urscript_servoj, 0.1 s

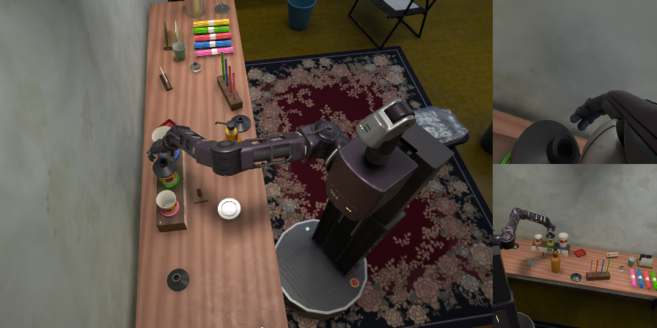R joints 101 14 118 81 111 38 119, 476 -562 1033, 4 2 -100, 62 -78 1, 60, tips 12 3 104, 20 76 105, 5 74 105, -8 34 52, -18 33 47. Torso joints 766. Base. Camera 631 205 2160, -31 -43 -85, -81 59 -1
servoj([1.7641, 0.2413, 2.0611, 1.4091, 1.9432, 0.6575, 2.0726])
rq_move(66)
set_thumb([0.012, 0.003, 0.104])
set_index([0.020, 0.076, 0.105])
set_middle([0.005, 0.074, 0.105])
set_ring([-0.008, 0.034, 0.052])
set_little([-0.018, 0.033, 0.047])
set_torso([0.766])
set_base([0.000, 0.000, 0.0000])

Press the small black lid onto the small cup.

servoj([1.8275, 0.1910, 2.0280, 1.4552, 1.8827, 0.6853, 2.0903])
rq_move(63)
set_middle([0.005, 0.075, 0.105])
set_ring([-0.008, 0.035, 0.053])
set_little([-0.018, 0.033, 0.048])
